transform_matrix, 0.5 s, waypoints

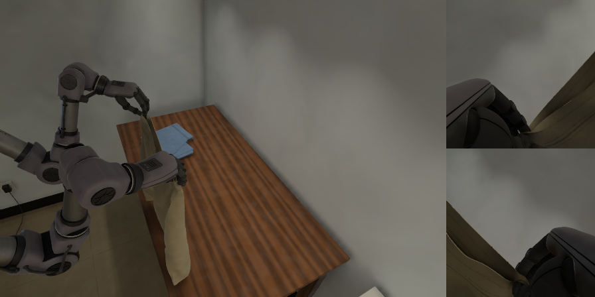R 557 -176 517, 40 16 -90, 84 33 43, 0, tips 16 49 120, 22 61 126, 5 58 125, -11 53 122, -29 54 109. L 559 167 518, 39 -16 -91, -84 34 -42, 0, tips 16 -47 121, 21 -58 125, 5 -57 125, -11 -51 122, -29 -53 109. Base. Camera 449 -645 1015, 37 67 -64, 89 -45 4
right matrix: -0.369 0.841 0.397 0.557 0.930 0.333 0.158 -0.176 0.000 0.427 -0.904 0.517; gripper: 0.000; thumb: 0.016 0.049 0.120; index: 0.022 0.061 0.126; middle: 0.005 0.058 0.125; ring: -0.011 0.053 0.122; little: -0.029 0.054 0.109
left matrix: -0.379 -0.837 0.394 0.559 -0.925 0.345 -0.157 0.167 -0.005 -0.424 -0.906 0.518; gripper: 0.000; thumb: 0.016 -0.047 0.121; index: 0.021 -0.058 0.125; middle: 0.005 -0.057 0.125; ring: -0.011 -0.051 0.122; little: -0.029 -0.053 0.109
base: 0.000 0.000 0.000

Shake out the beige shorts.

right matrix: -0.368 0.841 0.397 0.557 0.930 0.333 0.158 -0.176 0.000 0.428 -0.904 0.518; thumb: 0.019 0.068 0.110; index: 0.020 0.041 0.118; middle: 0.005 0.048 0.121; little: -0.030 0.054 0.109
left matrix: -0.378 -0.838 0.394 0.559 -0.926 0.344 -0.156 0.167 -0.005 -0.424 -0.906 0.518; thumb: 0.019 -0.069 0.109; index: 0.020 -0.040 0.117; middle: 0.005 -0.048 0.121; little: -0.029 -0.052 0.109
